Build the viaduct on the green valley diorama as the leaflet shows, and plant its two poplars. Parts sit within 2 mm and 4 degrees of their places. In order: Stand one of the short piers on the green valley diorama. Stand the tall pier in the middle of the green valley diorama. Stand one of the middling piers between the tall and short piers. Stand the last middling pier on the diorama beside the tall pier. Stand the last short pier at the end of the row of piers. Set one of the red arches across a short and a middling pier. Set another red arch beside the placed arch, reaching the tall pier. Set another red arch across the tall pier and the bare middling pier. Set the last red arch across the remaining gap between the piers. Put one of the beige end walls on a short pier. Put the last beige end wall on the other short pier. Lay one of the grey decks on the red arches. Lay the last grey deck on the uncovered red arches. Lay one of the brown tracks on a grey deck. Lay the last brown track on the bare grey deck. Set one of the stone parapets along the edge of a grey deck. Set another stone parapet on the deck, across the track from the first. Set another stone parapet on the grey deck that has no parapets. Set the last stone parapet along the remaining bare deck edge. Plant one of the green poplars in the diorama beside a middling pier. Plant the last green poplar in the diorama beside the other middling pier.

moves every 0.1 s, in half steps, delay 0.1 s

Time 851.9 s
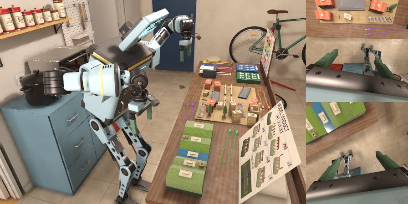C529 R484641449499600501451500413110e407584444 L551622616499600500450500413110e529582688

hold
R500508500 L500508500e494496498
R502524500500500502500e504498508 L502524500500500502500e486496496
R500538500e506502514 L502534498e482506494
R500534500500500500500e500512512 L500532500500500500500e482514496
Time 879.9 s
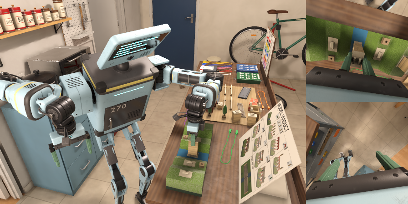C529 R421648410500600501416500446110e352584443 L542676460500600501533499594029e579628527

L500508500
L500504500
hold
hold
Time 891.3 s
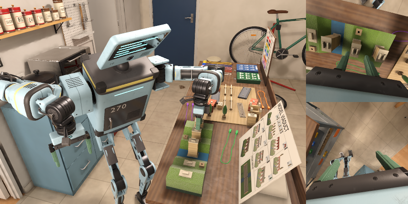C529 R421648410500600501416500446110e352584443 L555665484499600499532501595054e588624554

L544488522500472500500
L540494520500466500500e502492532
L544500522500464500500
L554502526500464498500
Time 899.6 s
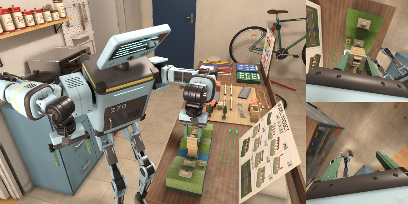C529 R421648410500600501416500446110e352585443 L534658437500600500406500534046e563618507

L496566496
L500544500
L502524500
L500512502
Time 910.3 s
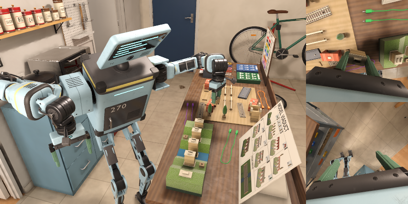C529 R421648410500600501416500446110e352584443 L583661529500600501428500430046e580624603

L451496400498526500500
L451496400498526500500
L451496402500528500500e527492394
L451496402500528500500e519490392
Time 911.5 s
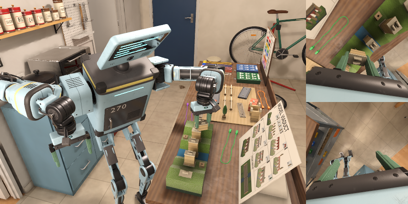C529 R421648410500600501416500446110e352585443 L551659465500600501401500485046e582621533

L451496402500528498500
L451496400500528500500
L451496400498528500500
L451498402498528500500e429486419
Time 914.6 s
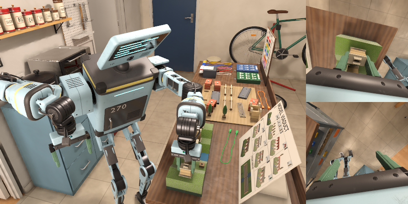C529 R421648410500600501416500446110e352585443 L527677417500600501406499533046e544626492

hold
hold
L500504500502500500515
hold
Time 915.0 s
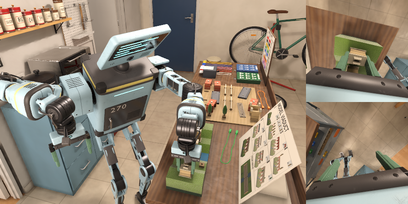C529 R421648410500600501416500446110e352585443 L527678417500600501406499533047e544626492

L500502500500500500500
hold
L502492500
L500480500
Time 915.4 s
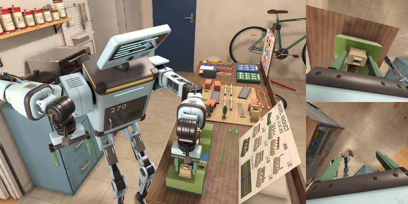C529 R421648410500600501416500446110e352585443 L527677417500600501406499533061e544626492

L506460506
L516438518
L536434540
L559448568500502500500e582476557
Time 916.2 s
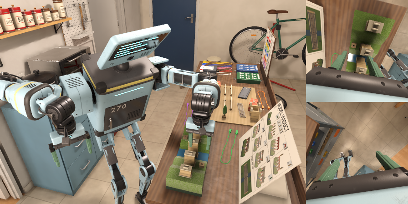C529 R421648410500600501416500446110e352585443 L548662440500600500407500536061e569621513

L581504595502504500500
L583504597502504500500e557506598
L583504595e549504604
L581504595500504502500e541506604
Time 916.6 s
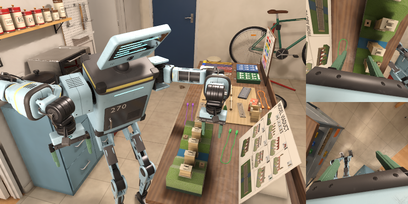C529 R421648410500600501416501446110e352585443 L566663461500600501407500538061e582622534

L581504595e533506604
L581504595502504500500
L581502593
L581502593502504500500
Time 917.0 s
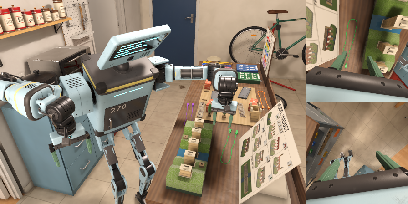C529 R421648410500600501416501446110e352585443 L583663481500600501409499541061e588624556

L581504595
L581504595500502500500
L581502593500504500500e495498582
L581502593e491494574
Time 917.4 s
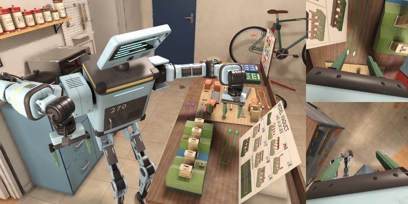C529 R421648410500600501416500446110e352585443 L601664502499600501410499543061e588625576

L581502593500502500500
L581502595500504500500
L581506595
L583504593502504498500
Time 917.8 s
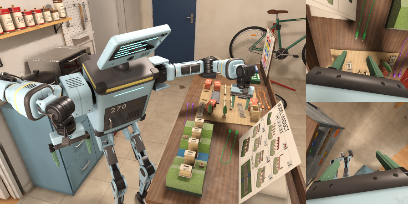C529 R421648410500600501416500446110e352585443 L619665522499600500411499545061e585625589

L581502593
L581502593500502498500
L581502593500504500500
L581504595
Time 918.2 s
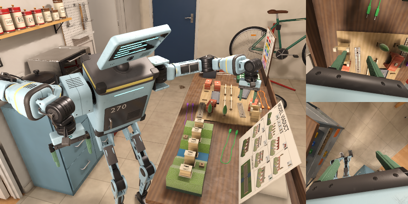C529 R421648410500600501416500446110e352585443 L637665542499600500412499548061e583626595

L581510593500504498500
L579518591500504498500
L569534579
L553556560e510502480
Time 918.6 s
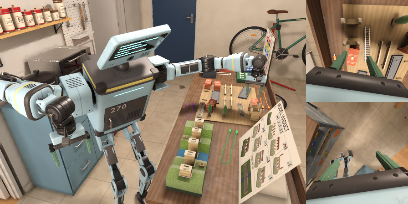C529 R421648410500600501416500446110e352585443 L653669561499600500413499550061e584626593

L534562536502502498500
L516548514
L504532502
L500518500
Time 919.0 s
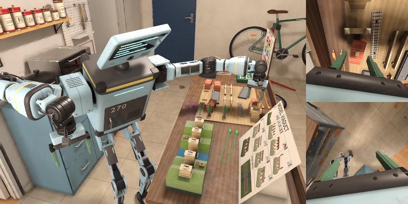C529 R421648410500600501416500446110e352585443 L658680566500600501414499550061e585627591

L500508500
hold
hold
L500500498
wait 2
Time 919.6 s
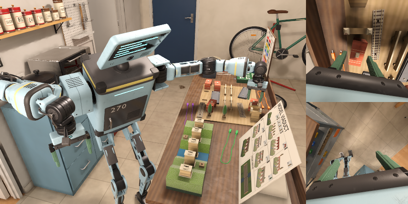C529 R421648410500600501416500446110e352584443 L658681566500600501414500550061e585628591

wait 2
L500510500
L500520502
L500530502498500500500
L500536504
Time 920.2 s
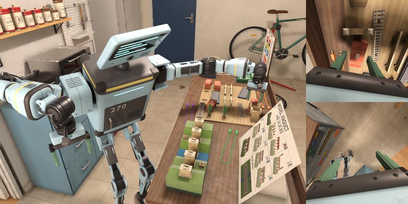C529 R421648410500600501416500446110e352584443 L658684566500600500414500550061e585629591

L500530502
L500518500
hold
L500502500
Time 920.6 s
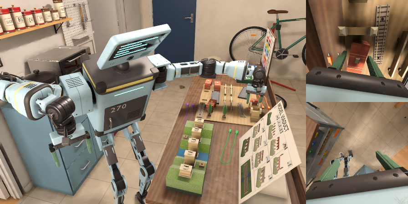C529 R421648410500600501416500446110e352584443 L658689567500600500413500550061e585630591

L500500500500500500460
L500500500500500500460
L500500500500500500460
L500500500500500500460
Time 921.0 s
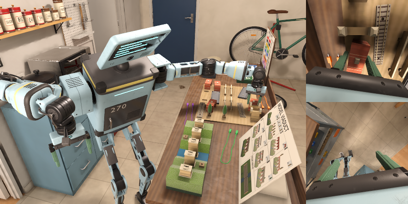C529 R421648410500600501416500446110e352584443 L658689567500600500414500550044e585630591

L500500500500500500490
L500500500500500500490
L500500500500500500490
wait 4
L500488500
L500470500
L500444500
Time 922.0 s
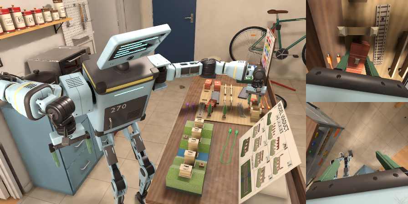C529 R421648410500600501416500446110e352584443 L658688567500600500414500550043e584629592

L498420500
L494404492
L484402482
L466420458
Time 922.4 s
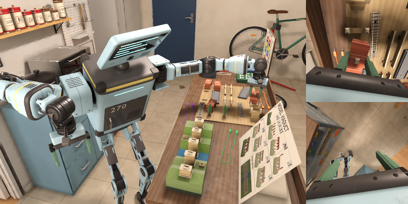C529 R421648410500600501416500446110e352584443 L657670566500600500414500550043e585625592

L447442438500498500500
L435466425500496502500
L431482419500496502500
L429494417500496502500
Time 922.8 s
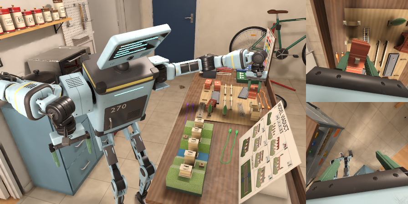C529 R421648410500600501416500446110e352584443 L645659552500600500413500549043e584625594

L429498415e502496500
L429498415498498502500
L427496415498496500500
L427500415
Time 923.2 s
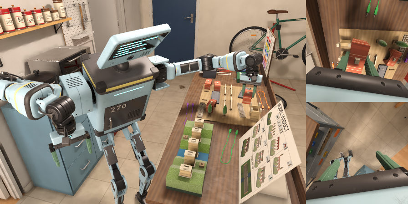C529 R421648410500600501416500446110e352584443 L630658535500600500412500547043e584624593

L429498415500498502500
L429498415500496502500e514494458
L429498415
L427496417498498500500
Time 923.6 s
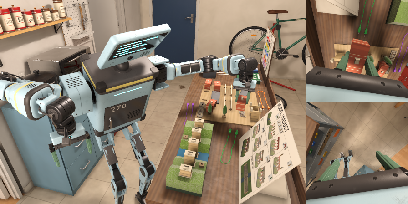C529 R421648410499600501416500446110e352585443 L614658517500600500410500544043e587624584

L427496417498498502500
L429498417500496502500
L431498417e505490434
L429496417500498500500
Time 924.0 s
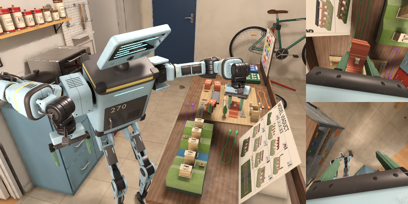C529 R421648410500600501416500446110e352584443 L599657499500600500409499542043e588623570

L429496417498498500500
L429500419500496500500
L429496419
L429496417498498500500e487492418
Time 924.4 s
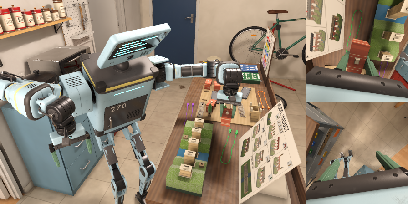C529 R421648410500600501416500446110e352584443 L583657481500600500408500540043e587622553

L429496417498498500500e481488416
L429494419500496500500e475486416
L429494417
L431500419500498500500
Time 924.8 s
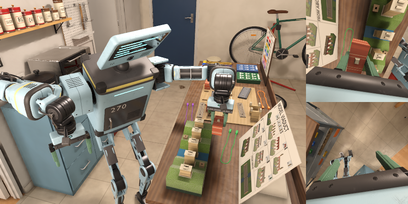C529 R421648410500600501416500446110e352584443 L568656463500600500407500538043e582619534

L429496417498496500500
L429496419
L429496419500498500500
L429496417500496500500e435484421
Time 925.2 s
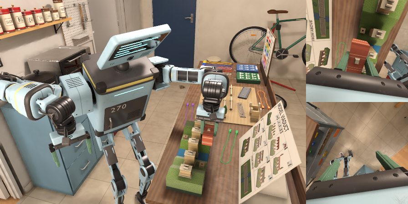C529 R421648410500600501416500446110e352584443 L553656446500600500407499536043e571618515

L429498419498494498500
L435502425
L443510432
L462514452
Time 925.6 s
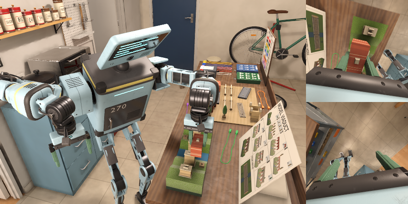C529 R421648410500600501416500446110e352584443 L538656429500600500406500533043e556616500

L478518474
L492514490
L498508498
L502502500
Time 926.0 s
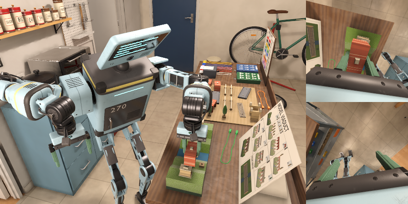C529 R421648410500600501416500446110e352584443 L534659423500600500406500533043e552618497

hold
hold
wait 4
L496500506502500502500
L492502512
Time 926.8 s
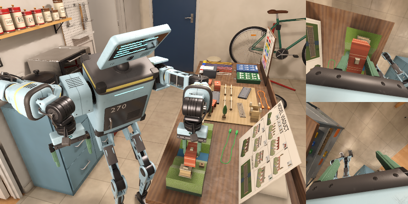C529 R421648410500600501416500446110e352585443 L534660423500600500406500533043e552618497

L488504516
L488506518502500502500
L492508514
L496510508
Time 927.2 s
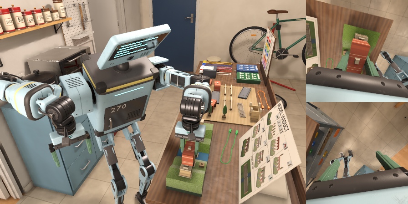C529 R421648410500600501416500446110e352585443 L532661427499600501406498533043e555620499

L496510502
L498510500
L500510500
L500510500
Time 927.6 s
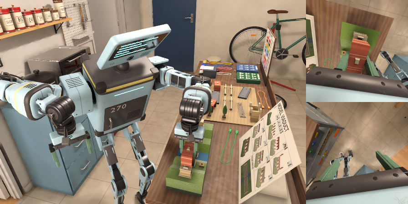C529 R421648410500600501416500446110e352585443 L531663427498600501406498533043e555621499

L500510500
L500508500
L500504500
hold
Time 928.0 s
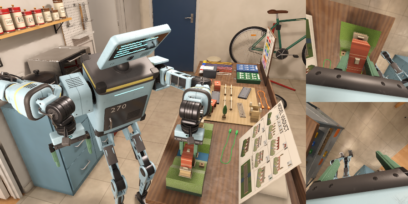C529 R421648410500600501416500446110e352585443 L531665427499600501406498533043e555622499

hold
L500504500502500500514
hold
hold
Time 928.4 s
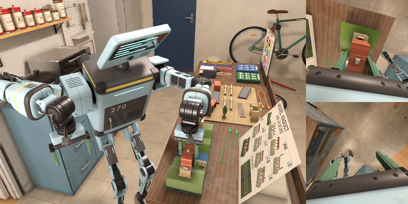C529 R421648410500600501416500446110e352585443 L531666427499600502406498533057e555622499

hold
L500492500
L500480500e498480500
L502460508
L508438524
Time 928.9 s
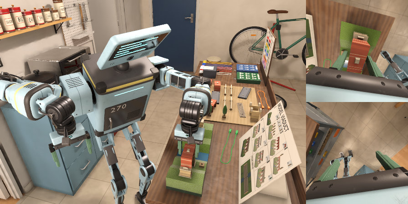C529 R421648410500600501416500446110e352585443 L531663428499600502406498533057e555619500

L520440550500502500503
L533458578e565478563
L541484596500504500500e575480579
L543502602500504500500e575494589
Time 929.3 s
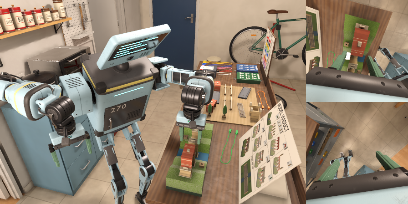C529 R421648410500600501416501446110e352585443 L536652440499600501406499534060e567614512

L543512602500504502500e569506593
L541518602502504502500
L541516602502504500500
L541518604502504500500
